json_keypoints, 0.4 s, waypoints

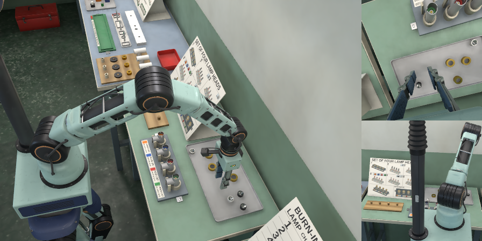R 570 -56 98, -2 0 -100, -4 100 1, 40. Base. Camera 203 -697 1182, 20 65 -73, 97 -25 4
{"arm": {"points": [572.0, -56.5, 217.7, 571.1, -85.7, 97.6, 568.7, -26.1, 97.9]}, "base": [0.0, 0.0, 0.000]}

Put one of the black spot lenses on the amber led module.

{"arm": {"points": [648.8, -86.9, 191.7, 649.2, -116.5, 71.6, 646.7, -57.0, 71.7]}}
